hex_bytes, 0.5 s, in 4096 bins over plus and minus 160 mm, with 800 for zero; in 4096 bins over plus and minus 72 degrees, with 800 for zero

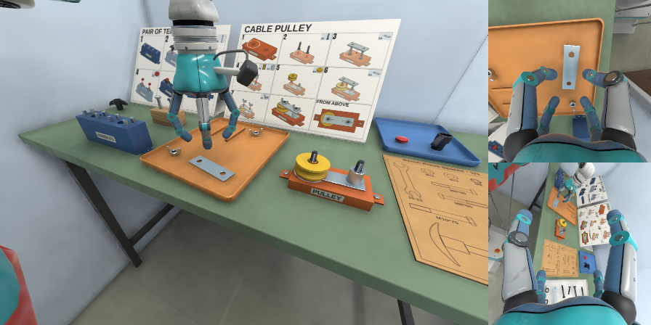R 333 -95 -53, -59 40 70, 75 -4 66, 126, tips 0 -73 123, 72 0 123, 0 72 123, -72 0 123. L -67 140 300, 0 100 0, 18 0 -98, 54, tips 0 34 123, 33 0 123, 0 -33 123, -34 0 123. Base. Head 35 34. Camera 222, 0 56 83, 100 0 0

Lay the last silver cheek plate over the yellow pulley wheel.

8008008008008008000008008008008008008008008008008008008007F78009928027F285A926800800800800800800800800800800800800800800800800800
